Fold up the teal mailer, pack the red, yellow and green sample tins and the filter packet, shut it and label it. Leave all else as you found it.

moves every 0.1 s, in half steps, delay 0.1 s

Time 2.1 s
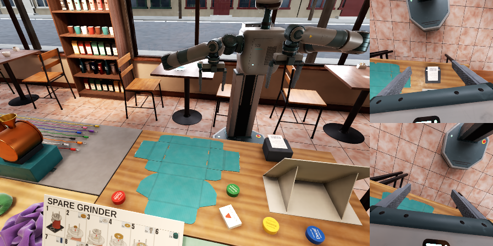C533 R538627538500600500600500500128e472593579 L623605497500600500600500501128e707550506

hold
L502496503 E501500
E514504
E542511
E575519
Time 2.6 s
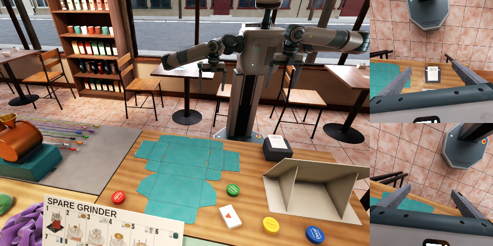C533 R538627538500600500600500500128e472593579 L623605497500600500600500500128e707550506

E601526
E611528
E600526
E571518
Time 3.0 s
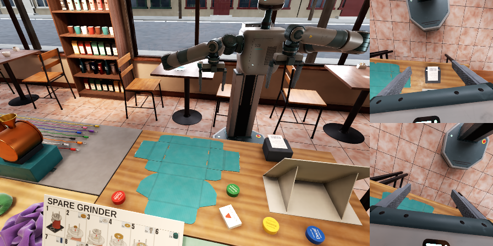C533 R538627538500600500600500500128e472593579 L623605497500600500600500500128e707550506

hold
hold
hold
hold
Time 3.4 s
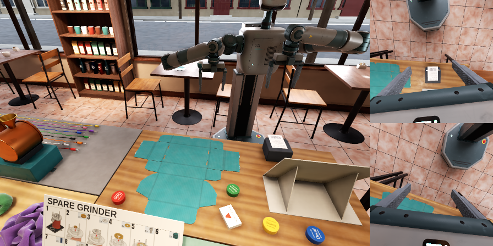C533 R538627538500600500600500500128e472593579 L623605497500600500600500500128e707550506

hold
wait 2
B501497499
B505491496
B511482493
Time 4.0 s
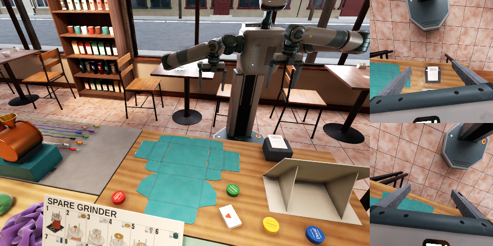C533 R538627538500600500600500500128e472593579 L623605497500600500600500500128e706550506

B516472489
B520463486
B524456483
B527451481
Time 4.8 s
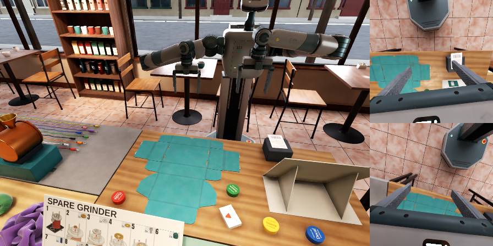C533 R495627529500600500600500491128e433593576 L576605481500600500600500491128e660550482

B531443478
B529446479
B527451481
B524457483
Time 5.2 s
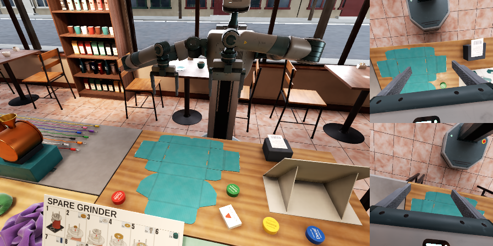C533 R463628525500600500599500484128e405593576 L541605471500600500599500484128e625550467

B520464486
B516472489
B511481492
B505491496
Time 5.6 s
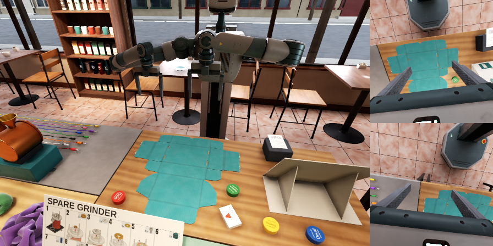C533 R443628524501600500598499480128e387593577 L518605467501600500598500480128e603550459

hold
hold
hold
hold
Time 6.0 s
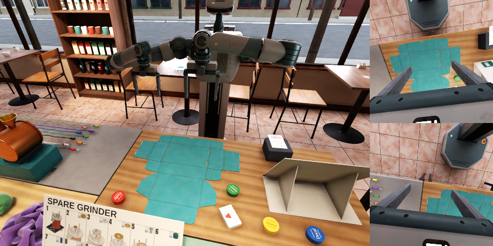C533 R441627524500600500598500479128e384593577 L516605466500600500598500479128e599550457

hold
hold
hold
hold
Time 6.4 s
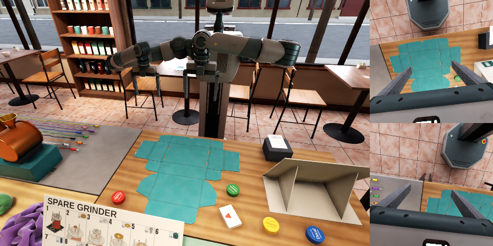C533 R440628524500600500598500479128e384593578 L515605466500600500598500479128e599550458

hold
hold
R502500498 L504502499
R502510477e501502485 L521520492
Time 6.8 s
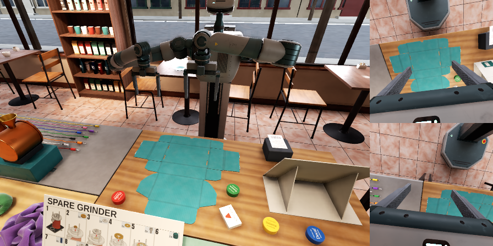C533 R440627524500600500598500479128e384593578 L515605466500600500598500479128e599550458

R503522453e502502469 L541542480500500502500
R502538418500500498500e505498452 L566572465
R501550392500500498494e508494435 L583596453501500504494
R499558378498500498500e513498428 L594608447
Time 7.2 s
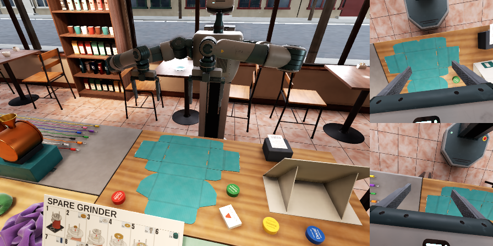C533 R440632514501600501598499479128e385593573 L522614462499600500598501479128e605555456

R498562374498500498494e519512421 L596610447500500502494
R496562372e527532417 L598610448500500502500
R496562373496500499494 L598610448500500502495
R497562372496500499500 L598612448499500504500
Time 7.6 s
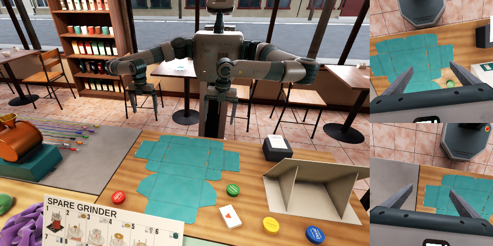C533 R439643492503600501598498479110e388595560 L539633452498600501598502479111e623568456

R498560376496500499489 L596608449498500502489
R499552392 L585594455498500502500
R500540414496500499500 L566574465
R500524449 L541544480
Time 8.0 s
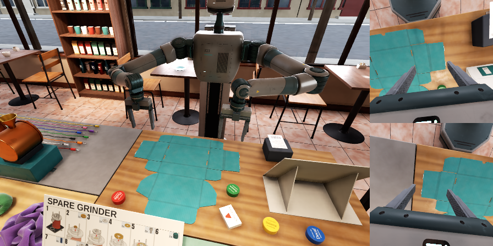C533 R439653471504600500598496479100e395602545 L554652443496600501598504479100e639580460

R499510476 L519520492500500500500
R499502494498500500500
hold
hold
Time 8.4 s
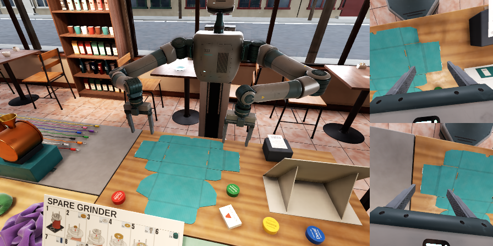C533 R439656466504600499598496479100e397604541 L558656441496600501598504479100e643583461

R502498502
hold
R503496504 L502496502
R503494504 L503496504
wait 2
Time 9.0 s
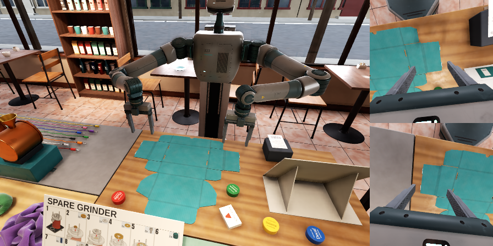C533 R439656467504600499598496480100e397604541 L558656441496600501598504479100e643583462

R502498502
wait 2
R502516502 L500516502
R502538502 L500538502e498514500
R502564502 L498564502e494530501
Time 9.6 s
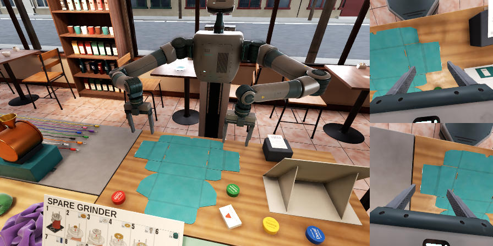C533 R439656467504600499598496480100e397604541 L558656441496600501598504479100e643583462

R502582502 L498582500
R502594502 L498594502
R502594502 L500594502
R502582502 L500582502498500502500
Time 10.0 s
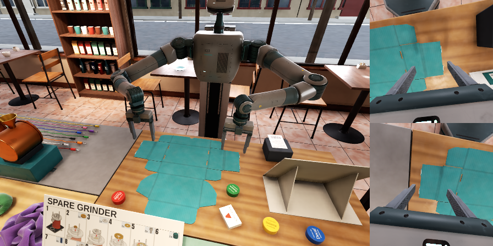C533 R439669467504600499598496480100e398609543 L557669441496600501598504479100e642590462

R502566502 L500566502
R502554502 L500554502
R502544502 L500546502
R500530502 L500530502
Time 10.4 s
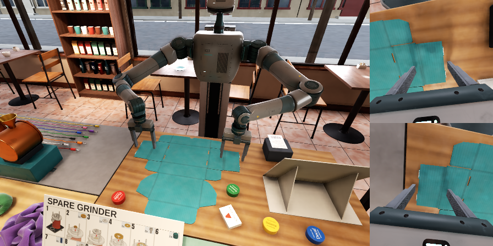C533 R439682467504600499598496480100e400614544 L557682441495600501598505479100e641598463

hold
L502506502
hold
hold
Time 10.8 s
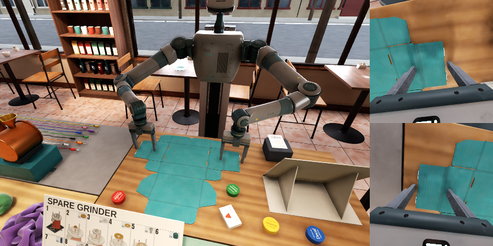C533 R439686467503600499598496480099e401616544 L557685442496600500598504479100e640599463

R502502502 L501504504
R507500503 L497500505
R513500502 L491500506
R518500500 L485500507e489498496
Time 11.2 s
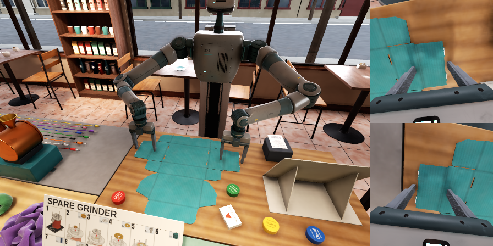C533 R439686467503600499598497479100e401616544 L557686442496600500598504479100e640599463

R524500499 L479500508
R524500497 L479500508
R518496499 L485496507
R518488499 L487488507
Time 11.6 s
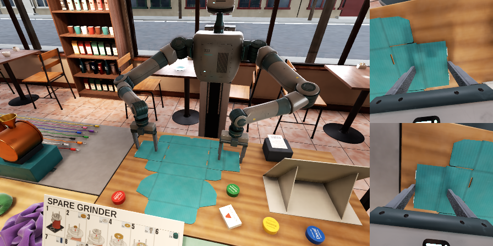C533 R441686466502600499598497479101e401616543 L555686442497600500598503479102e638599462

R518476499 L485476507
R520462498 L483462505
R528452497 L477450507
R536446495499500494507 L469444510501500506507
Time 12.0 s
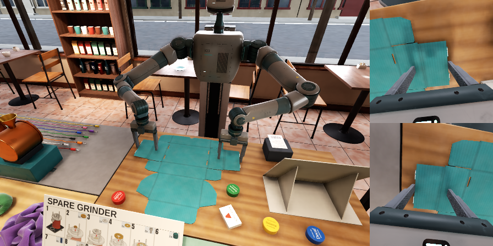C533 R441683466502600499598498479103e401615543 L555683442498600500598502480103e637598462

R545442491 L458440512
R557442489 L446440515
R567448487 L436448517
R569456487 L436456515
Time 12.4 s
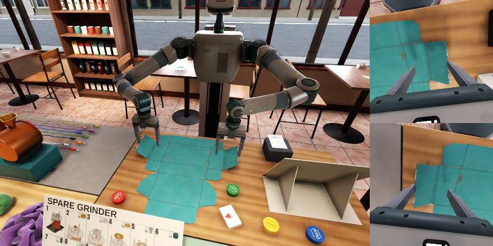C533 R446673465501600500598499478102e402612538 L550673443498600500598501480102e634593460

R544458483 L458460504
R512458477 L483458485e495474495
R493466444 L485466446
R497478409 L471478414
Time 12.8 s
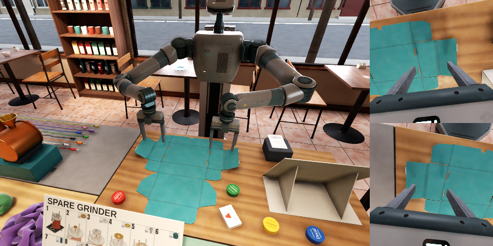C533 R453666462504600499598496479100e404610533 L542666444496600501598504480100e629590458

R503502381 L453502393
R508522376 L446522390
R511554398 L450554412
R513580430e562534453 L462582440
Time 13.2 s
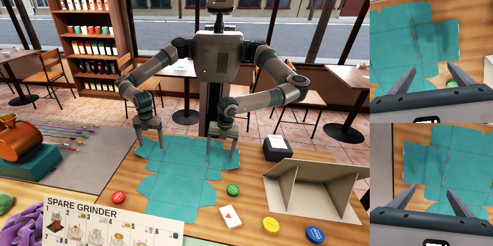C533 R453665444505600500598495479100e413609521 L536665427495600502598505480100e618588456

R511588463 L478592470
R509580486 L488580488
R506552497 L496552499
hold
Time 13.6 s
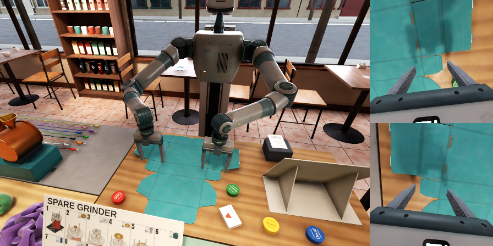C533 R455679435505600500598495479100e421614515 L530679419495600502598505480100e608596457

hold
hold
hold
R504514501 L498514502e488504500
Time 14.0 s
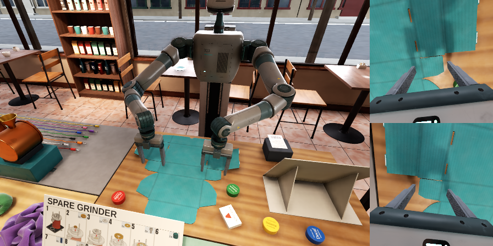C533 R455682435505600499598495479100e421615515 L530682419495600501598505480100e608598458

R509526502500498502500 L493526505500500498500
R515526501 L487524507
R518512499 L483512507
R520502496 L485502505
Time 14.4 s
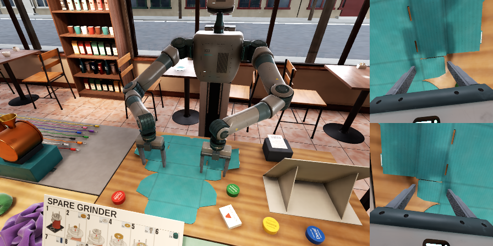C533 R456686435504600500598496480100e422617515 L529685419496600501598504480100e606599458

R522500496 L485500505
R518496497 L489496504
R516490499 L489488504
R518478499 L487476505
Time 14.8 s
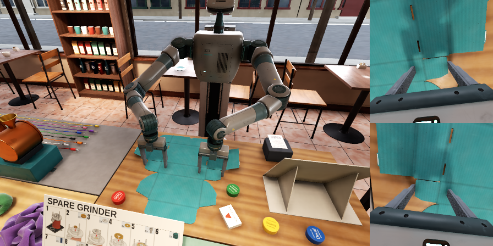C533 R457686434502600500598498480101e424617514 L527686420498600501598502480102e603599458

R518464499 L485464507
R524452497 L481452508
R526452497499500494500 L479452508501502506500
R512478500498500488500 L491476506502502512500
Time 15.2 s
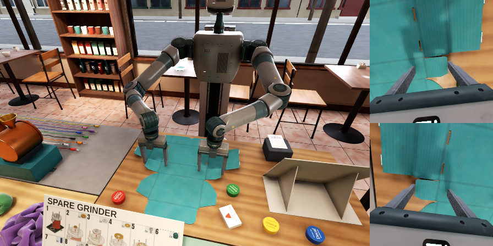C533 R458681434502600500598498479102e423615513 L527681420498600500598502480102e603597457

R496508503495500483500 L507508503503502518500
R485532505493500477500 L518532499505500524500
R487532505495500476500 L516534499505500524500
R501522504497500482500 L504520501503500518500
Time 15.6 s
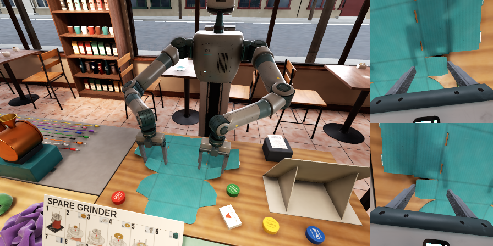C533 R457680434509600498597491479100e421615516 L527680420491600502597509479100e608598458

R512506500 L491508506502500510500
R518494499 L485494505
R516482499 L485482505
R518466499499500494500 L483464505501500506500e497484496
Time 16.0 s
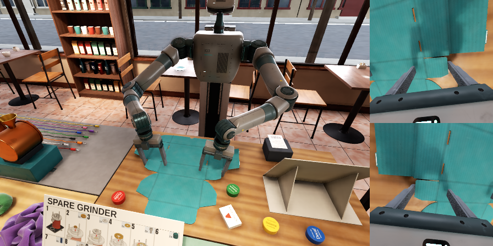C533 R457683434516599497596484479101e420617518 L527683420484599503597516480102e612602459

R522452498498498490491 L481452508502500512490e505482495
R528446497497498486500 L475446509503500514500e507482497
R538446495495498485484 L467448510501500516478e504490497
R544454494497500482500 L460454512503502518500e498494498
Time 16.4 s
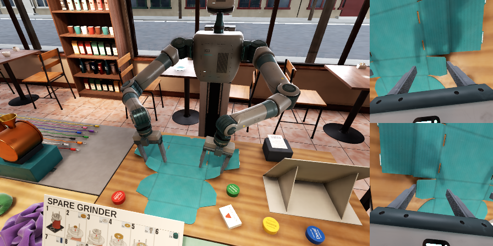C533 R459676434518598496596481480094e419615517 L526676420482598504596519480093e613598458

R542460494497500484485 L463458509503500516485
R541468492497500484500 L463466509503500516500
R544480494497500486485 L462480512503500514485
R544498494497500486500 L460498512503500514500
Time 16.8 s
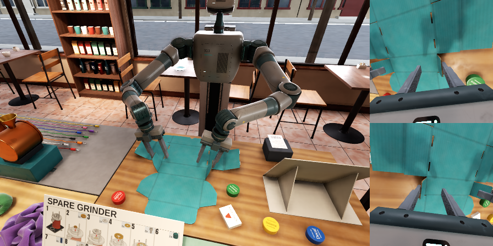C533 R466669433527596494594472480064e419614517 L519669421473596506594528480064e613596457

R544510494497500486485 L457512510503500514485
R543522492495500487500 L457524510503500514500
R545530491495500487492e526534497 L458530512503500514492
R544536494496500489500e528536497 L462534512502500512500
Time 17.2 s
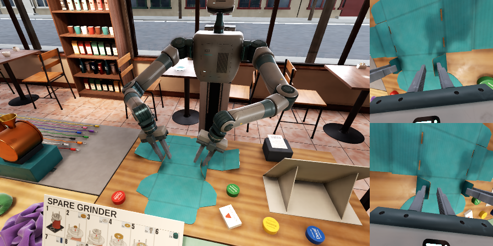C533 R473671431535593493591464481035e421617516 L512671423465593507591536481035e610600458

R538538495498500490500 L467538508502500510500
R526536497 L477536507
R518532499 L483532505499500504500
R512526500 L491524504
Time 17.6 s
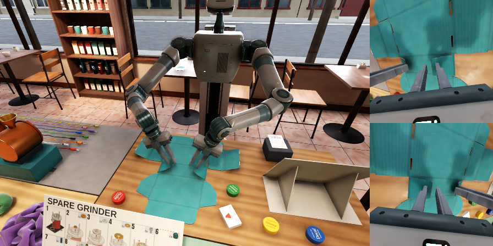C533 R479677430541591492589459481027e425622516 L505677424460591509589541481027e607606460

R508520500 L494520503
hold
R504504501
hold
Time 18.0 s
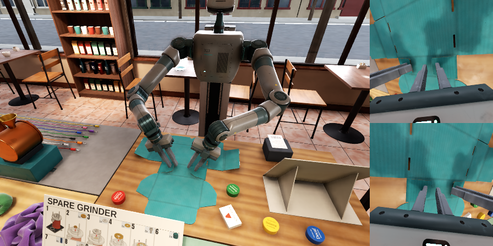C533 R481681429541591491589458481027e427624516 L504681425459591508589542481027e605608461

R502496502 L500496502
R500468502502500508500 L502468502498500492500
R494436503503500518500 L508436500497500482500
R487402505505500527500 L514402499495500473500e467414478
